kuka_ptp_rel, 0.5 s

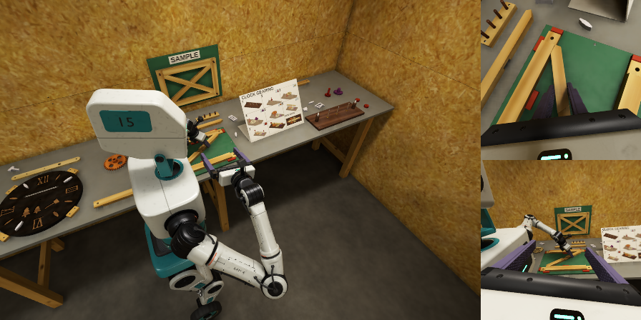R joints 55 41 -21 139 -70 57 10, 270 14 387, -4 99 -16, 98 0 -21, 128. L joints 61 109 -83 138 -127 60 75, 328 475 29, 38 24 -89, 53 -85 0, 33. Torso joints 383. Base. Camera 70 -632 1063, 28 63 -73, 90 -43 -3

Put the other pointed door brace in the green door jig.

R: PTP_REL {A1 -0.20, A2 0.12, A3 0.16, A4 0.14, A5 0.08, A6 -0.03, A7 -0.08}
L: PTP_REL {A1 2.64, A2 2.12, A3 3.86, A4 1.23, A5 6.21, A6 3.26, A7 -3.93}
L: GRIP(44.4)
